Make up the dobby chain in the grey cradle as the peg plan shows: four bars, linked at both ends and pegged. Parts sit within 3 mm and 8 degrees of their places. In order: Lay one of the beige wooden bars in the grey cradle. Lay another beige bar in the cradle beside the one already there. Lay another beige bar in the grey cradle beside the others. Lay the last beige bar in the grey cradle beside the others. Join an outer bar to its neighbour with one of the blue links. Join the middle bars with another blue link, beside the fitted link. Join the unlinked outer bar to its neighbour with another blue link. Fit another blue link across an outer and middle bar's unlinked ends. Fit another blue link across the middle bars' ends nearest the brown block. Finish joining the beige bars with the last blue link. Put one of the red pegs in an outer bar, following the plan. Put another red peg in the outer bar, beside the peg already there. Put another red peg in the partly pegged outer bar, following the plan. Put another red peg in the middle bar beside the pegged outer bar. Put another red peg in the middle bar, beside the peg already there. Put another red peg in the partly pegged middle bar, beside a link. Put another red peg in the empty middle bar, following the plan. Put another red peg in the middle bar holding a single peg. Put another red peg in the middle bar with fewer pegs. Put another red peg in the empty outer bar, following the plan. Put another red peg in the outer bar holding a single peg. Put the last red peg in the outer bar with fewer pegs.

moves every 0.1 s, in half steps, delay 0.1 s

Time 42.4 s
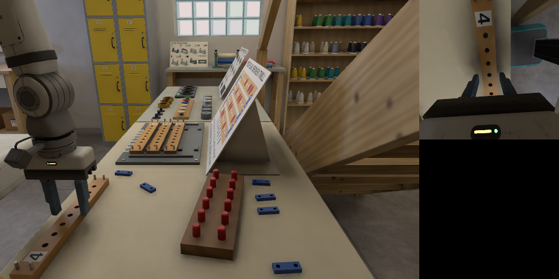C521 R432582369500600500400500505047e406433374

R500512500
R500512500
R500512500
R500510500
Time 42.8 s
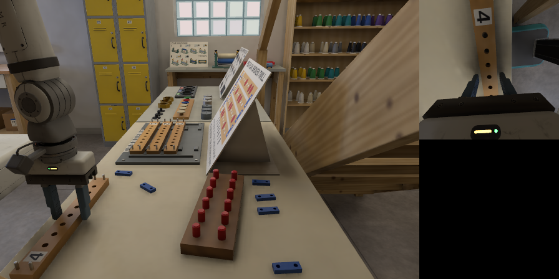C521 R432584369500600500400500505047e409435374

hold
R500500500
R500498500500500500460
R500500500500500500460
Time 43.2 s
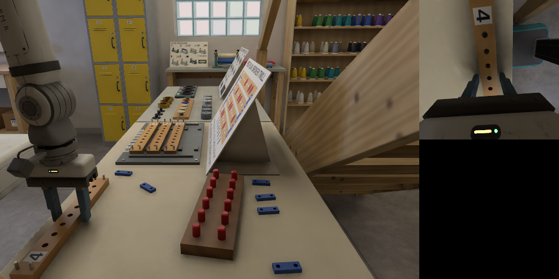C521 R432585369500600500400500505047e410436373

R500500500500500500460
R500500500500500500464
hold
hold
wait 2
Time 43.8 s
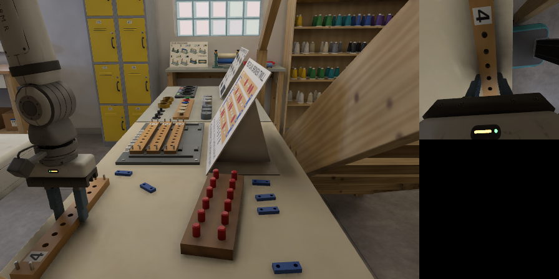C521 R432585369500600500400500505036e410436373

R500476500
R501448506500496500500
R506426522500482500500
R515422544500466500500
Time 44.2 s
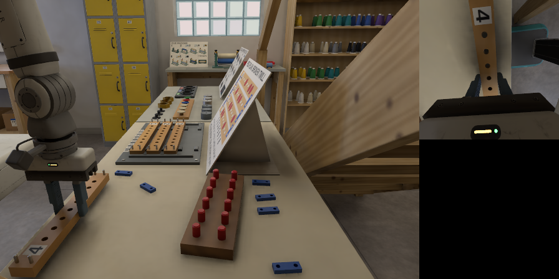C521 R433580370500600500400500504036e404432375

R523442562500452500500
R527468573500444500500
R531490576500440500500
R529498577500440500500
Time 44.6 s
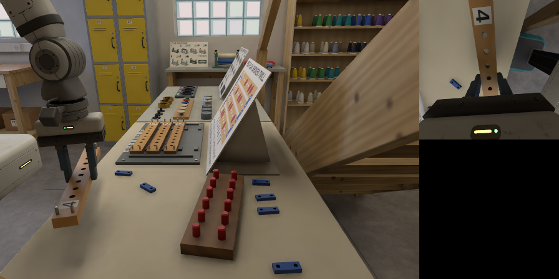C521 R437568381500600500404500472036e392427382

R529500577502440501500
R529500577502438501500
R531502579502438501500
R531500579501440498500
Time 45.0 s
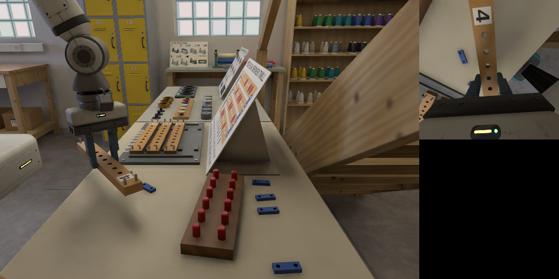C521 R443568397500600499425499434036e396429389

R529500577501440498500
R529500577500440500500
R529500577500440500500
R529500577502440501500
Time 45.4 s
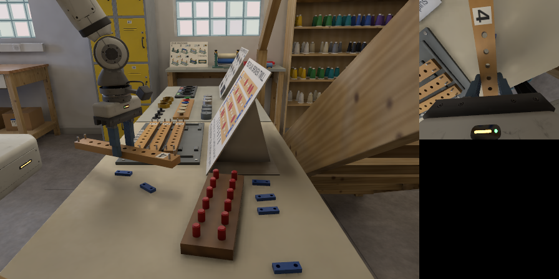C521 R449568413500600499461499408036e400431397

R528500576502440501500
R529498577501440498500
R529498577501440498500
R531498576500440500500
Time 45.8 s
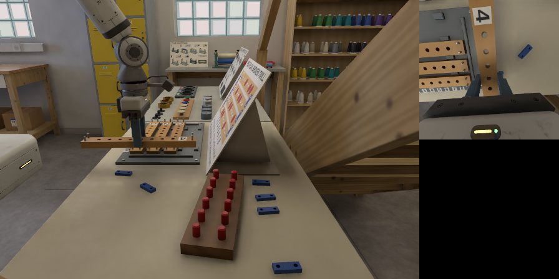C521 R456568430500600500505500400036e404435405

R535500574500440500500
R536500572501440498500
R537498571501440498500
R540498570500440500500
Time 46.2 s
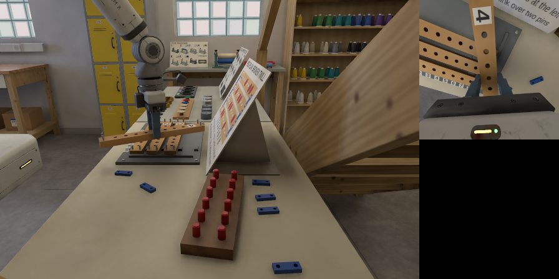C521 R463568446500600499547500412036e409440413

R543498570500440500500
R544500568500440500500
R545498567501440498500
R548500566501440498500
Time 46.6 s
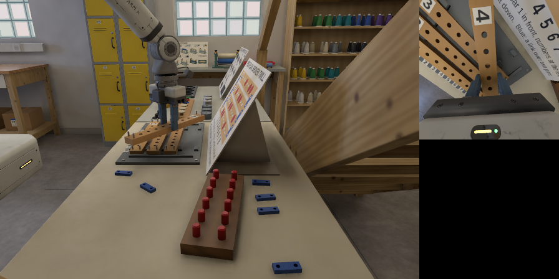C521 R471568460500600499581500441036e414447421

R548504566501442498500
R546514565500442500500
R537530553500452500500
R529542537501466498500
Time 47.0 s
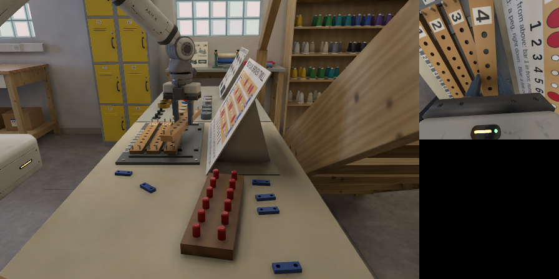C521 R481569474500600499598500481036e420457429

R516538519501482498500
R504526505
R498514499
R498506499
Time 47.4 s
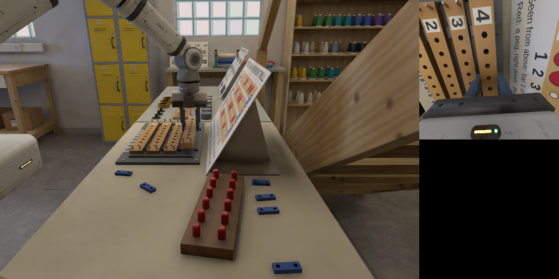C521 R485577479500600499600500497036e424465433

R500502500
hold
hold
hold
